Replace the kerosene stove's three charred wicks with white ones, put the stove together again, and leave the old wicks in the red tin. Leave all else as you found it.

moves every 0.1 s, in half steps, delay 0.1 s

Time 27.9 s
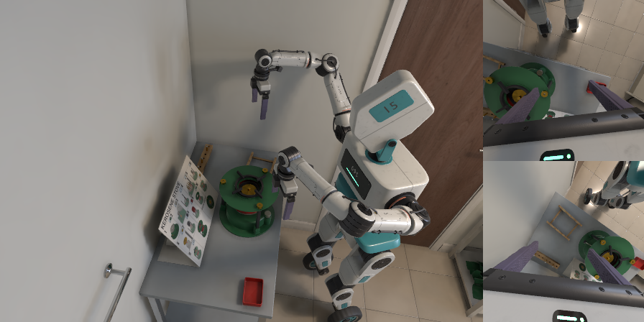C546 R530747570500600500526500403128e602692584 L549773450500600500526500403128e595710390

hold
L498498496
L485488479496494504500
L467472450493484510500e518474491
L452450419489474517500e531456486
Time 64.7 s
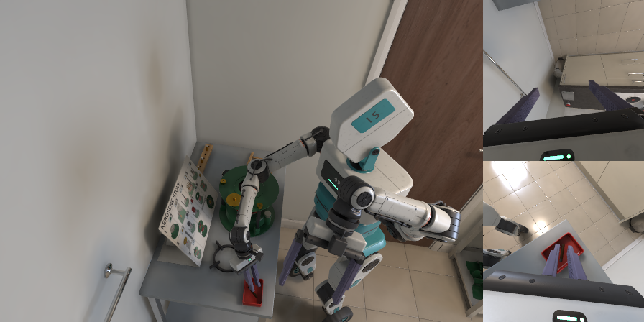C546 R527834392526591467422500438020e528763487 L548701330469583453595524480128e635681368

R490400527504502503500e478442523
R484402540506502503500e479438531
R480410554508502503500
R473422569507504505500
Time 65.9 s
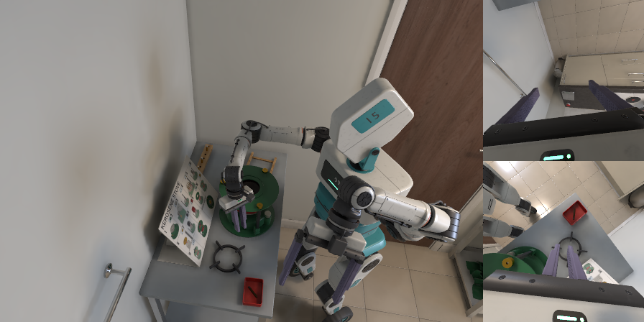C546 R510794438514597479418499443020e519740523 L548701330469583453595524480128e635681368

R462502606509502505500
R460502605507502505500
R460502605508504503500e519494563
R460502603510504503500e521492560
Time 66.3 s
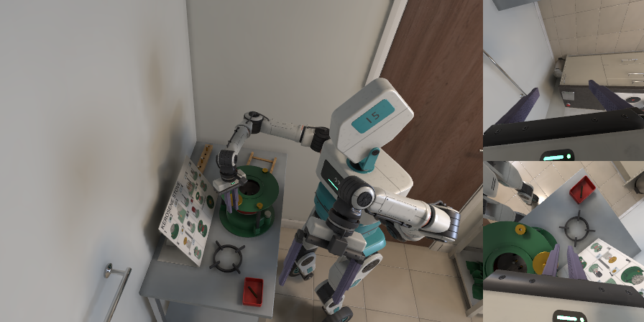C546 R501794460509598484416499445020e522740540 L548701330469583453595524480128e635681368

R460502603509502505500e522496554
R462502604509502505500e525498552
R460502605509504505500
R460500605509504505500
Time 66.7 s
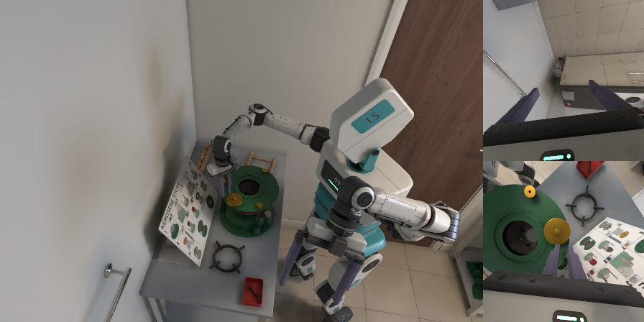C546 R493795483506599490415500447020e528739553 L548701330469583453595524480128e635681368

R462502605510504503500
R460502603510504503500
R460502603509502505500
R460500603507502505500
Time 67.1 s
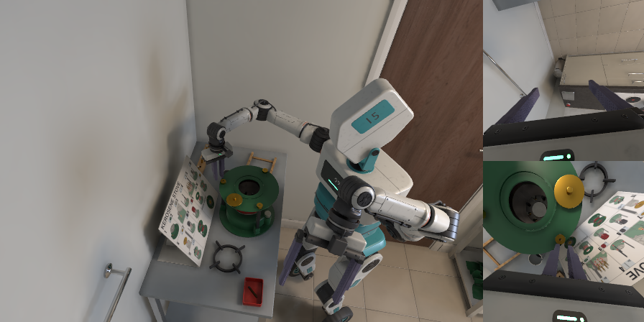C546 R484795506502600496414500449020e533740562 L548701330469583453595524480128e635681368

R460500605507504505500e522494528
R462506606509504505500
R462512604509504505500
R460520601509504505500
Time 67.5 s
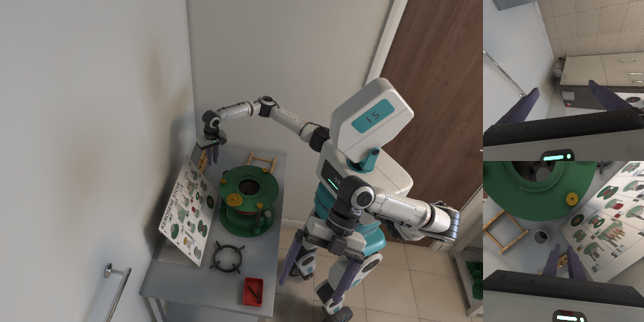C546 R475795529499600502413500451020e538740569 L548701330469583453595524480128e635681368

R461526599511504506500
R463538598511504506500
R464548594511504506500
R467560586509502505500
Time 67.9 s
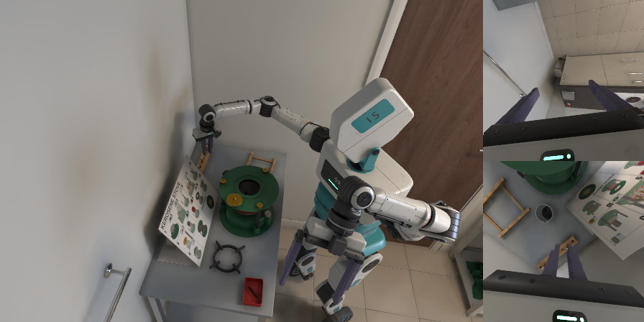C546 R467801551496600509411500454020e540742571 L548701330469583453595524480128e635681368

R469572574509502505500
R472584565507502505500
R476590551506502503500
R482588538504502503500e488518484
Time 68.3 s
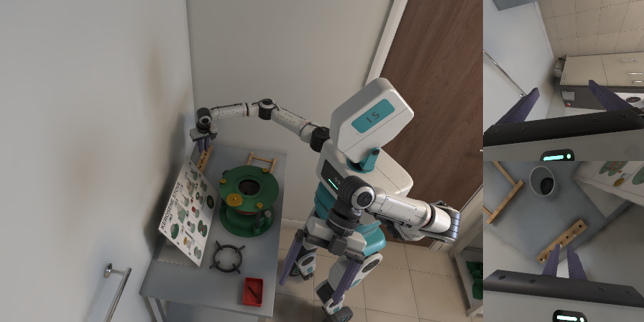C546 R461817568493599515410500456020e539746570 L548701330469583453595524480128e635681368

R488580525
R492558515
R495536507
R498516502
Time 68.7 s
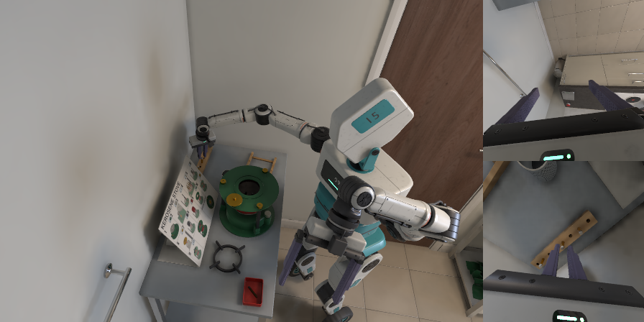C546 R458834575493598517410501456020e536751566 L548701330469583453595524480128e635681368

hold
hold
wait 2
R502502500
R504506501502500500500
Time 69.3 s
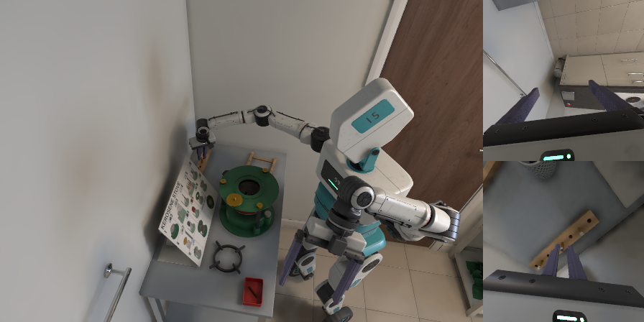C546 R458836575492598517410500456020e536752566 L548701330469583453595524480128e635681368

R504512501
R502516502
R500518502
R498518502
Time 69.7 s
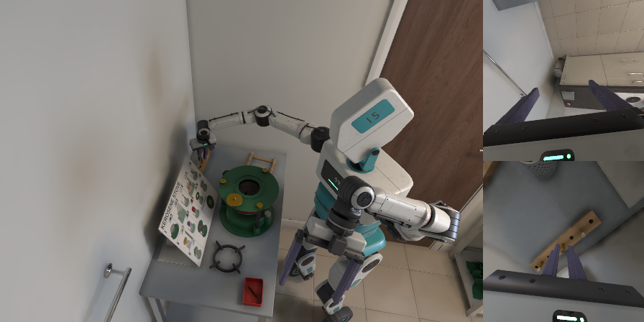C546 R458838575492598518410500456020e536752566 L548701330469583453595524480128e635681368

R498510502
hold
hold
R500500500500500500480
hold
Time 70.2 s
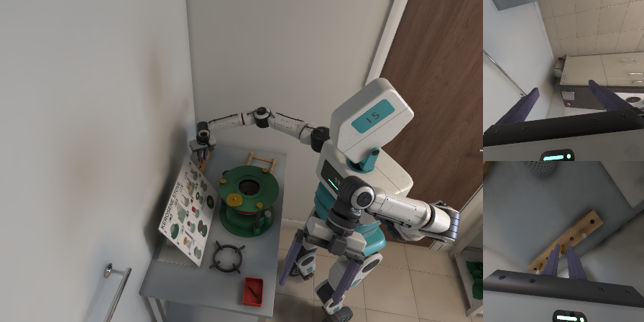C546 R458840576492598518410500456020e536753565 L548701330469583453595524480128e635681368

hold
hold
hold
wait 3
R500486500
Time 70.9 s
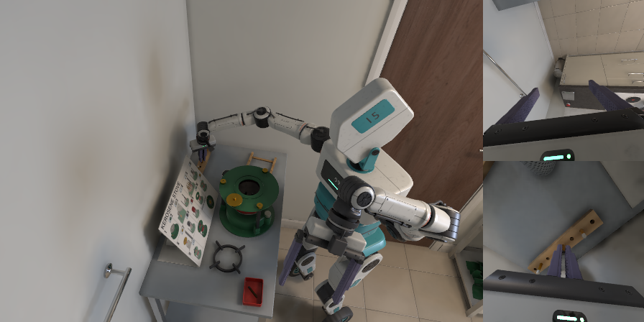C546 R458840576492598518410500456008e536753565 L548701330469583453595524480128e635681368

R500468500
R500442500
R502422500
R502404500500500500500
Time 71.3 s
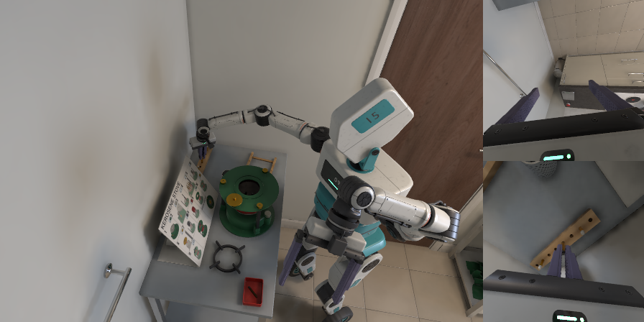C546 R458833576492598517410500456008e537751567 L548701330469583453595524480128e635681368

R503394496500498500500
R510392487500494500500
R516396476500490500500e516470515
R525404465500486498500e516470515
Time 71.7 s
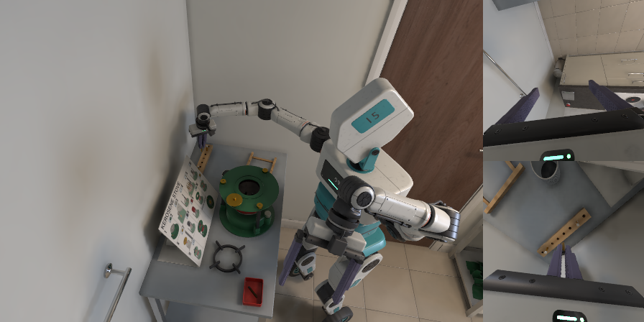C546 R459811574491598517411499454008e540745571 L548701330469583453595524480128e635681368

R535412453500482498500
R545424440500480498500
R553438431500480498500
R558454422498482498500
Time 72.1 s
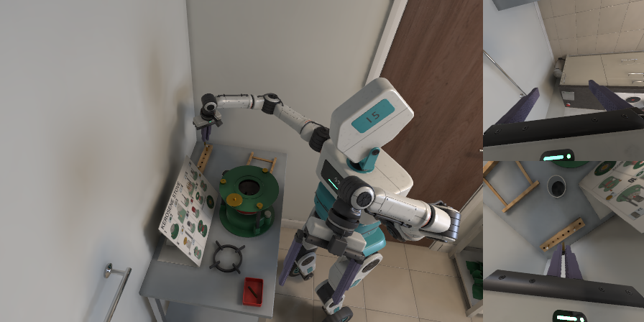C546 R466791565488598516418500443008e544740575 L548701330469583453595524480128e635681368

R563468416498482498500
R566480413498484498500
R566488411498484498500
R566496409498486498500
